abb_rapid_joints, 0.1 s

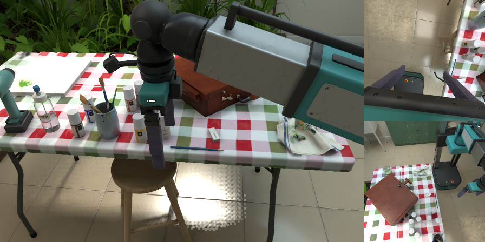R joints 15 104 135 0 -104 -15, 663 -169 217, 0 0 -100, 0 -100 0, 128. Torso joints 551. Camera 539 325 665, 13 -78 -61, -99 -13 -5
MoveAbsJ [15.4,103.7,135.0,0.0,-103.7,-15.4], vmax, fine, tool0;
g_MoveTo 128.0;
Set_torso [550.8];

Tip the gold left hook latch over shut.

g_MoveTo 88.0;
